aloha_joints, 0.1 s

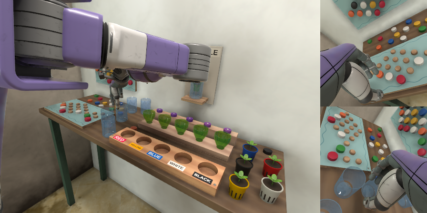R joints 103 47 -92 121 -126 54 -142, 461 -47 913, 1 0 -100, 71 70 1, 37, tips 15 21 124, 24 73 125, 7 73 125, -10 40 66. L joints 115 95 -95 134 59 -57 48, 414 331 967, 0 0 -100, -100 1 0, 33, tips 15 -23 124, 24 -70 125, 6 -71 126, -10 -41 65. Torso joints 429. Base. Camera -156 -465 1189, 89 29 -36, 32 -95 4
[1.999, 1.653, -1.665, 2.333, 1.024, -0.999, 0.836, 0.34, 0.015, -0.023, 0.124, 0.024, -0.070, 0.125, 0.006, -0.071, 0.126, -0.010, -0.041, 0.065, 1.804, 0.819, -1.608, 2.110, -2.195, 0.934, -2.473, 0.39, 0.015, 0.021, 0.124, 0.024, 0.073, 0.125, 0.007, 0.073, 0.125, -0.010, 0.040, 0.066, 0.429, 0.000, 0.000, 0.000]

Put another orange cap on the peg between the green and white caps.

[1.998, 1.652, -1.665, 2.332, 1.023, -1.001, 0.837, 0.34, 0.015, -0.023, 0.124, 0.024, -0.070, 0.125, 0.006, -0.071, 0.126, -0.010, -0.041, 0.066, 1.777, 0.982, -1.626, 2.142, -2.153, 0.847, -2.600, 0.39, 0.016, 0.021, 0.125, 0.024, 0.073, 0.125, 0.007, 0.073, 0.125, -0.010, 0.040, 0.066, 0.429, 0.000, 0.000, 0.000]
